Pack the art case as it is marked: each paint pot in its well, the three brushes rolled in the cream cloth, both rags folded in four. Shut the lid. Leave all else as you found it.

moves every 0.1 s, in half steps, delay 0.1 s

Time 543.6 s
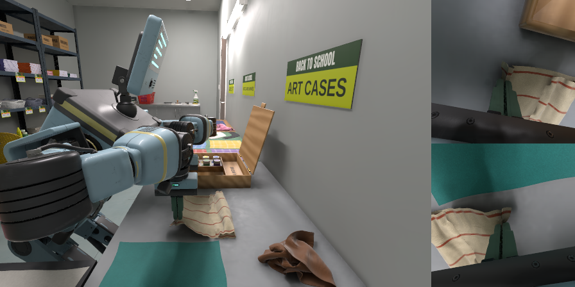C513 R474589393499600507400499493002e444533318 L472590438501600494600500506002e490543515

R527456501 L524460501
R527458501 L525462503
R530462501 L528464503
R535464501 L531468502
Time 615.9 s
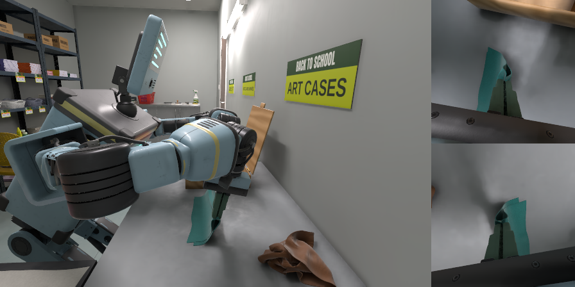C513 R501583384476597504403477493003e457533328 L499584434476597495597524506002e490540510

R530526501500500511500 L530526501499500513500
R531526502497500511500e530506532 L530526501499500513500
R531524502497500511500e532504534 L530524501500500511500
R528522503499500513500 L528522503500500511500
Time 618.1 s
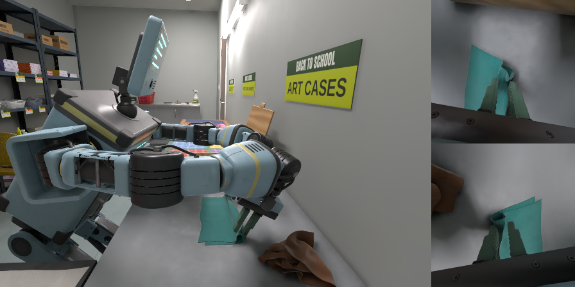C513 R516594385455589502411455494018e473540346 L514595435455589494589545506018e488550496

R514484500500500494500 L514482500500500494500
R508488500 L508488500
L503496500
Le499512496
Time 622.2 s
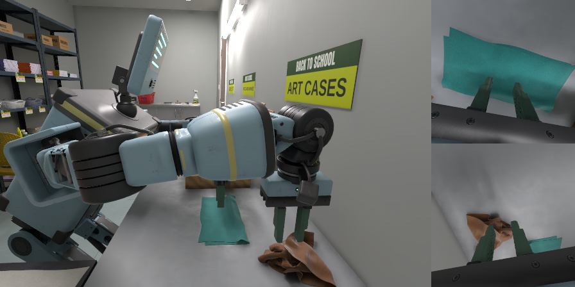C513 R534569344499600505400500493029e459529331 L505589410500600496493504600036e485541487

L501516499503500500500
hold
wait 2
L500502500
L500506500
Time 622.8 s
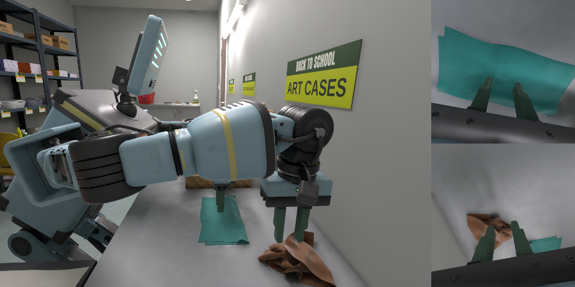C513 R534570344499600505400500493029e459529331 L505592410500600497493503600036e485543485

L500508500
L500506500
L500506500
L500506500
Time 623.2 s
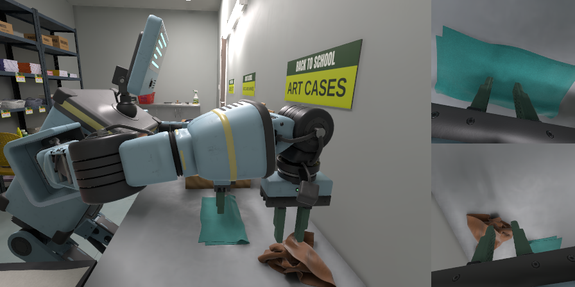C513 R534570344499600505400500493029e459529331 L505593410500600497493503600036e485544485

L500506500500500500493
hold
hold
L500502500
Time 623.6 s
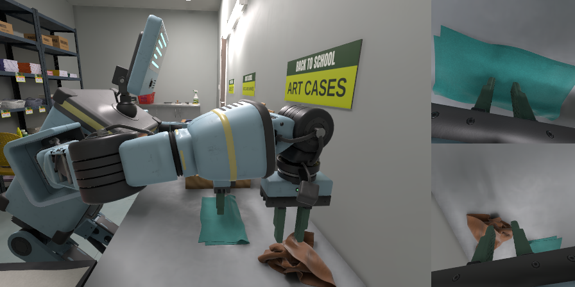C513 R534570344499600505400500493029e459529331 L505594410500600497493503600029e485545485

L500504500500500500493
hold
L500502500
L499504499
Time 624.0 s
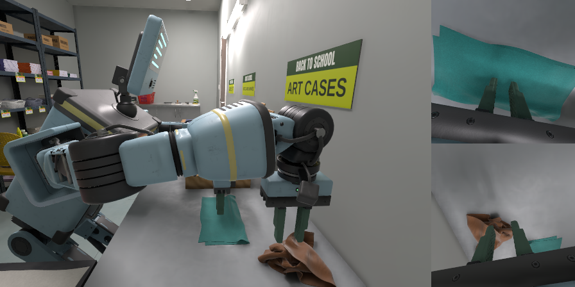C513 R534570344499600505400500493029e459529331 L505595410500600497493503600022e485545486

L500504500500500500493
L500502500
L500502500
L500506500
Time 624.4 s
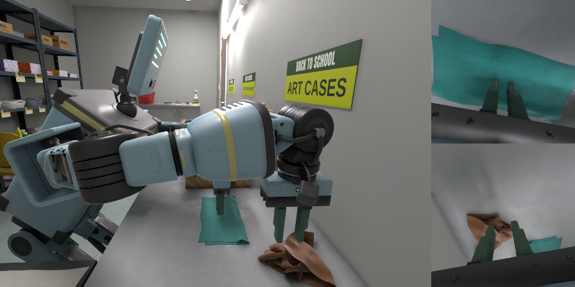C513 R534570344499600505400500493029e459529331 L505595410500600497493503600015e485545486

L500506500500500500485
hold
hold
L500502500
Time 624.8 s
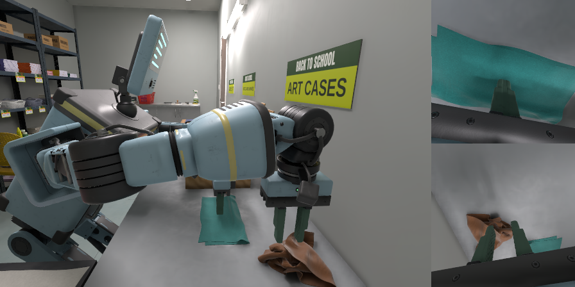C513 R534570344499600505400500493029e459529331 L505596410500600497493503600000e485546486

L500506500
L500508500
hold
L500502500
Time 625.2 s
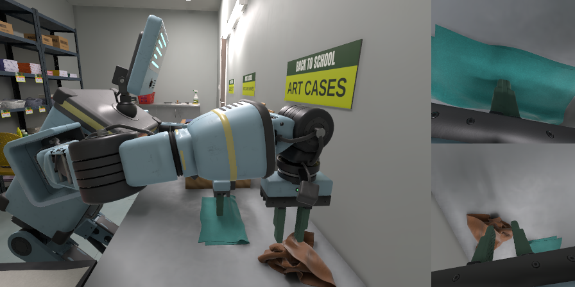C513 R534570344499600505400500493029e459529331 L505597410500600497493503600000e485546486

hold
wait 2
L500500500500500500536
hold
hold
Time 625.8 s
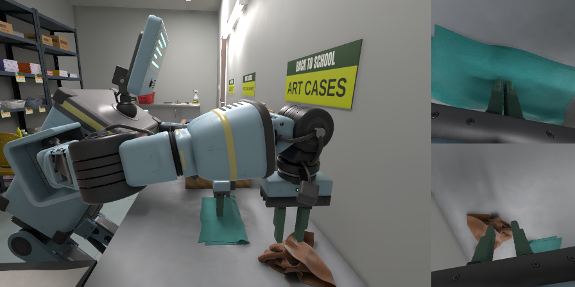C513 R534570344499600505400500493029e459529331 L505598410500600497493503600012e485547486

hold
hold
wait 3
L500500500503502500500
hold
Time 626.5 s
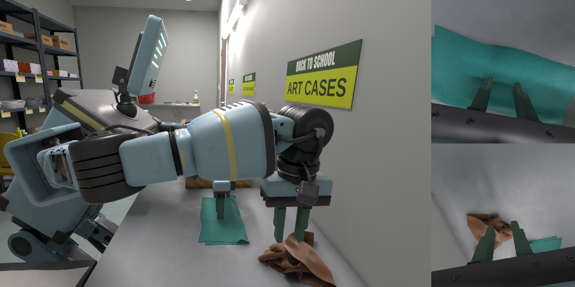C513 R534570344499600505400500493029e459529331 L505598410500600497493503600036e485547486

hold
L500500500
hold
L500502500
L500504500
hold
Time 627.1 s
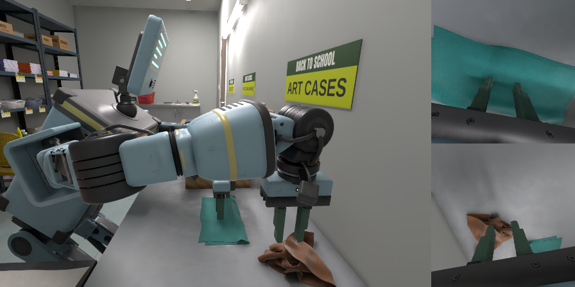C513 R534570344499600505400500493029e459529331 L505598409500600498494502600036e485546485

hold
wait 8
L500502500
L500504500
L500506500
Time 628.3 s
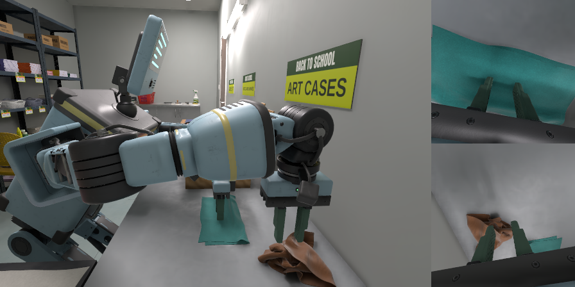C513 R534570344499600505400500493029e459529331 L505598409500600498494502600036e485547485

L501508499
L501508499
L499508499
hold
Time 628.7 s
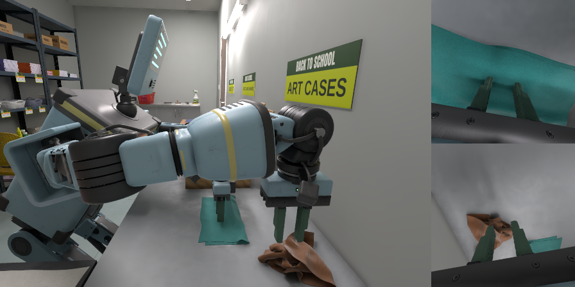C513 R534569344499600505400500493029e459529331 L505600409500600498494502600036e485547485

hold
L499506501
L499506504
L499508510501500501500
L499508516
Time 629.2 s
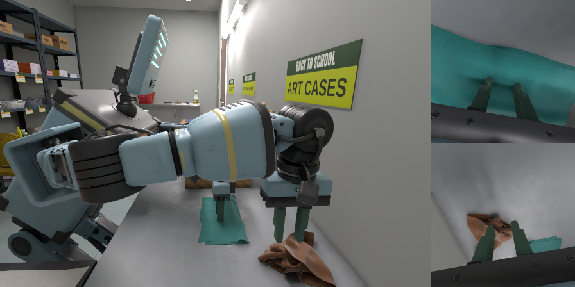C513 R534570344499600505400500493029e459529331 L505600410500600498494502600036e485548485

L500506520
L499508521
L497508520503498500500
L497508520
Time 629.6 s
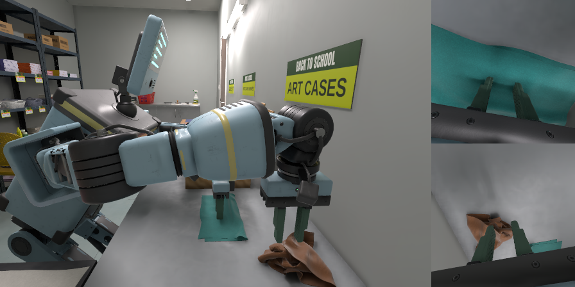C513 R534570344499600505400500493029e459529331 L505600414500600499494501600036e486548488

L499508518
L500508514
L500508511
hold
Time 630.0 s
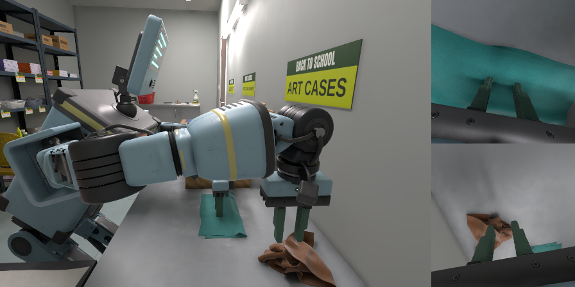C513 R534569344499600505400500493029e459529331 L504600416500600499493501600036e487548491

L500508503
hold
hold
L500508503501500501493
hold
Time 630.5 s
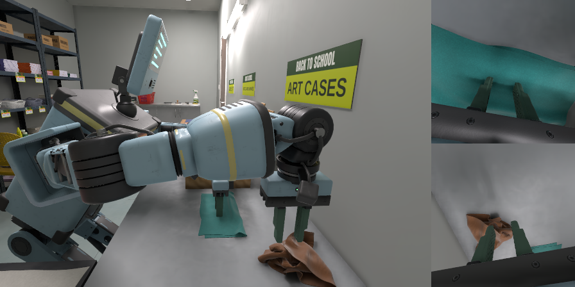C513 R534569344499600505400500493029e459529331 L504600417500600500493500600034e487548492

hold
hold
L500508500501500501493
hold
L499508501501500499497
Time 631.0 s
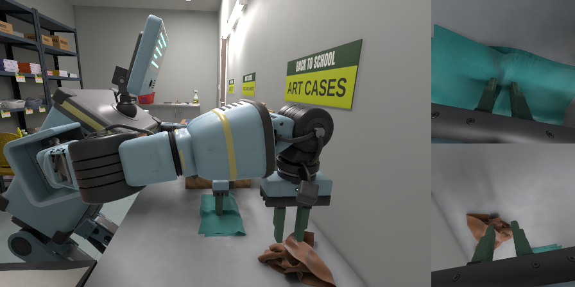C513 R534569344499600505400500493029e459529331 L504600417500600500493500600023e487548492

hold
L500508503501502501495
hold
L500508500500500500497
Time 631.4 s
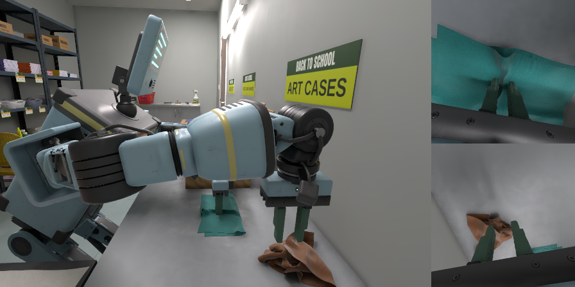C513 R534569344499600505400500493029e459529331 L504600417500600500493500600016e487548492

hold
L500508503501500501493
L500508503501500501493
hold
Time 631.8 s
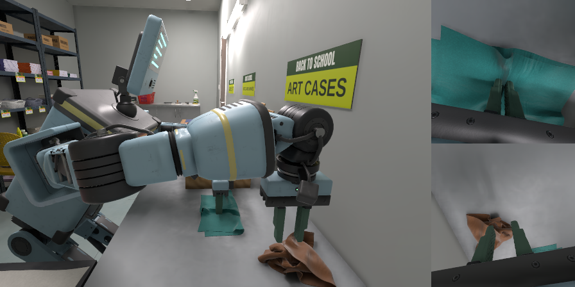C513 R534569344499600505400500493029e459529331 L504600417500600500493500600004e487548492

hold
L500508500
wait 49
L500502500
L499500501
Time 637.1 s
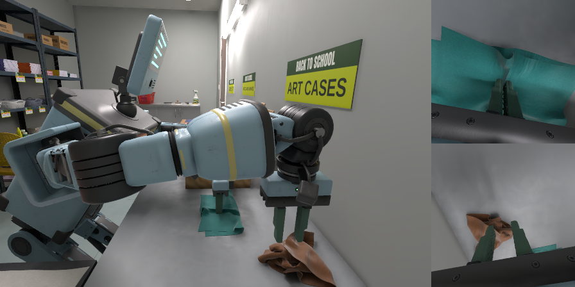C513 R534569344499600505400500493029e459529331 L504600417500600500493500600004e487548492

L499496501500500500495
L499488501
L500484500
L500484500
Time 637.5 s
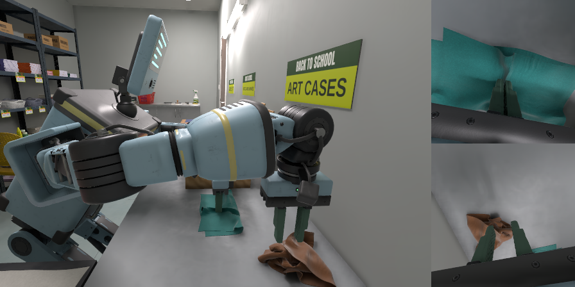C513 R534569344499600505400500493029e459529331 L504598417500600500493500600002e487548492

L500486500
L501490501
hold
L500498500
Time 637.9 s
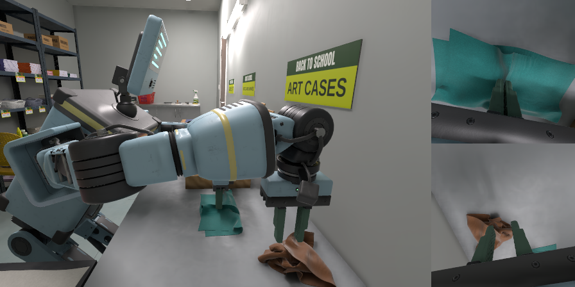C513 R534569344499600505400500493029e459529331 L504595417500600500493500600002e487546492

hold
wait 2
L500504500
L500510500
L501514499
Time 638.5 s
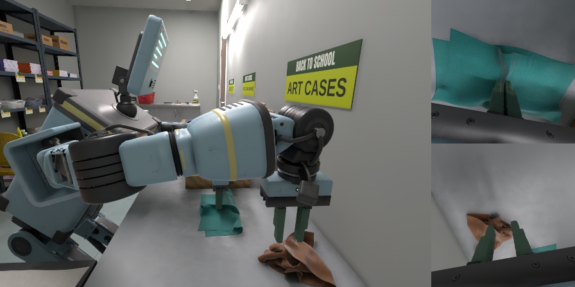C513 R534570344499600505400500493029e459529331 L504596417500600500493500600002e487546492

L500516497
L500514497
L499510499
hold
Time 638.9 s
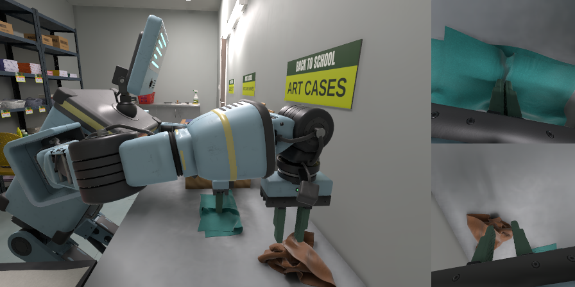C513 R534570344499600505400500493029e459529331 L504599417500600500493500600002e487548492

L500502500
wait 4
L500502500
L500504500
L500504500500500500512
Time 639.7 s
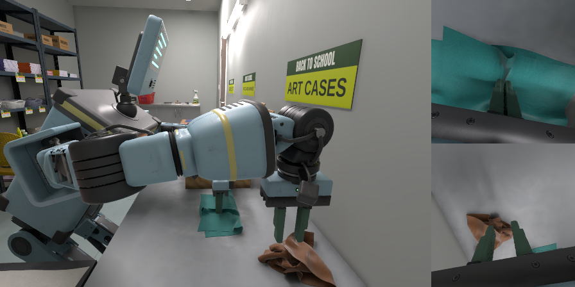C513 R534570344499600505400500493029e459529331 L504600417500600500493500600002e487548492

L500504500
hold
L500502500
L500500500500500500512
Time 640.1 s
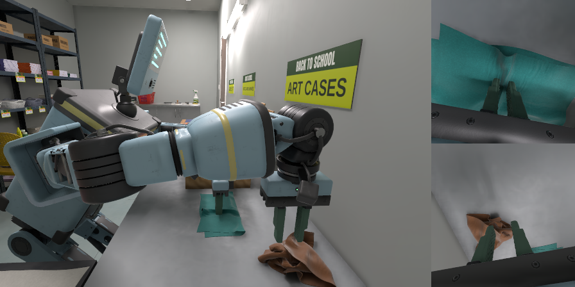C513 R534569344499600505400500493029e459529331 L504600417500600500493500600014e487549492

hold
L500502500
hold
L500504500500500500514
hold
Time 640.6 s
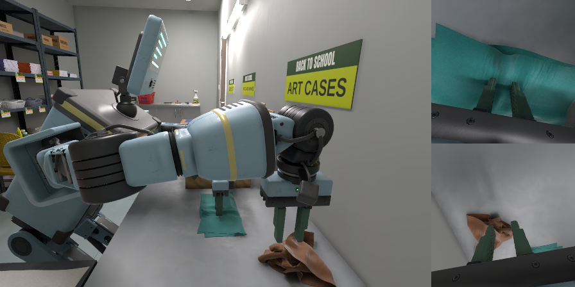C513 R534569344499600505400500493029e459529331 L504600417500600500493500600026e487549492

hold
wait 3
L501494499
L501490499500502500529
hold
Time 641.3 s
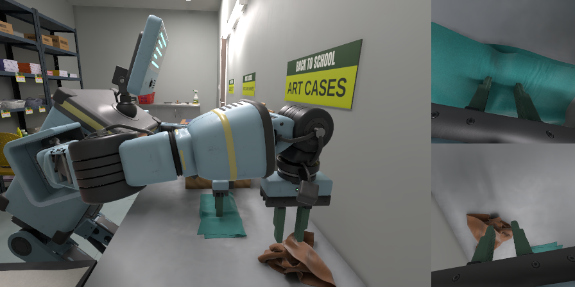C513 R534570344499600505400500493029e459529331 L504599417500600500493500600040e487548492

hold
hold
hold
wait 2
L500504500
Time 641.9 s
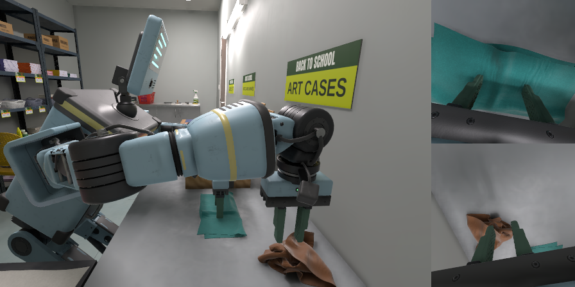C513 R534570344499600505400500493029e459529331 L504598417500600500494500600068e487548492

L500508500
hold
L500502500
hold
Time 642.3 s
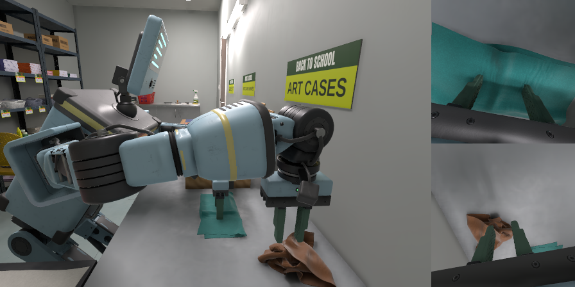C513 R534570344499600505400500493029e459529331 L504599417500600500494500600068e487549492

hold
L500504500
L500508500
L500512500
L500514500
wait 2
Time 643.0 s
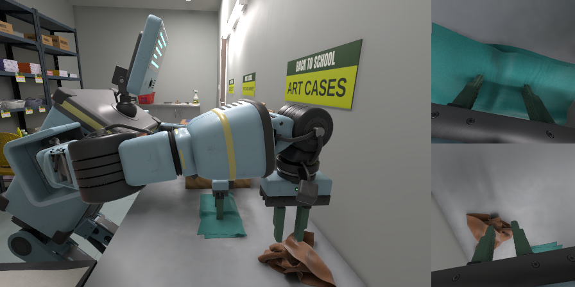C513 R534569344499600505400500493029e459529331 L504600417500600499494501600068e487549492

hold
hold
L500514500503500500492
hold
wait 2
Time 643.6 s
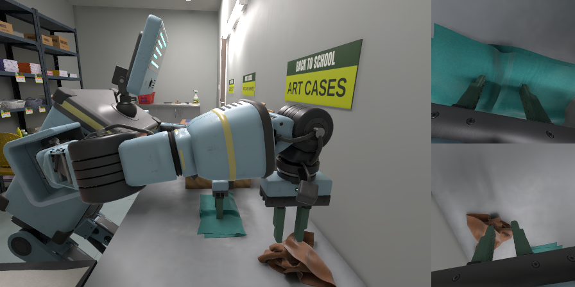C513 R534569344499600505400500493029e459529331 L504600416501600500494500600060e487549492

L501514501501500501497
L501512501501500501509
L501514501503500500493
hold
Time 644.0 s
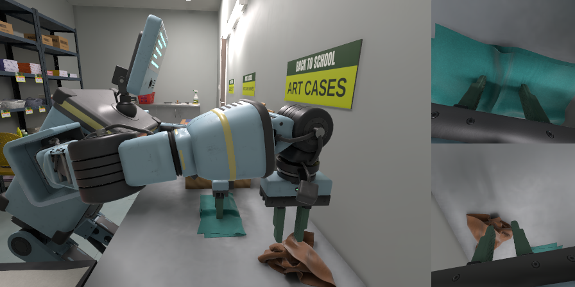C513 R534569344499600505400500493029e459529331 L504600416500600499494501600059e487549492

hold
L500512503
L500514503501498501490
hold
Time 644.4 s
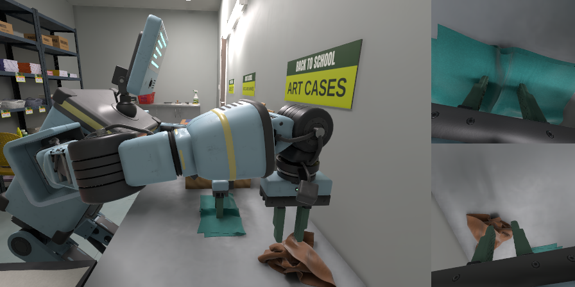C513 R534569344499600505400500493029e459529331 L504600416500600499494501600051e487549491

hold
hold
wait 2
L500512503501500499492
hold
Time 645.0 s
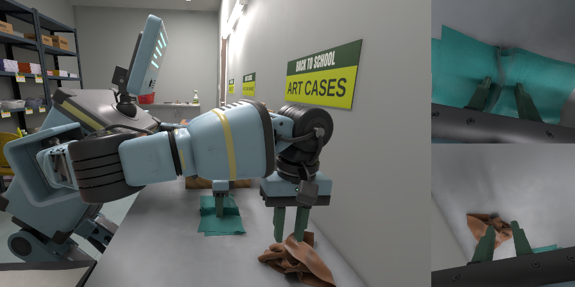C513 R534569344499600505400500493029e459529331 L504600416500600499493501600042e487549492

L500510500501500501500
L500510500501500501497
hold
hold
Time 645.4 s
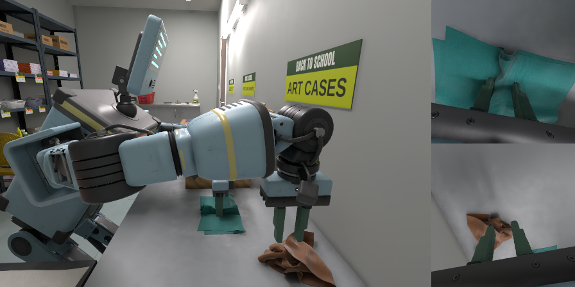C513 R534569344499600505400500493029e459529331 L504600416501600499493501600031e487549492

L501510501501500501493
hold
L499508501500500500497
hold
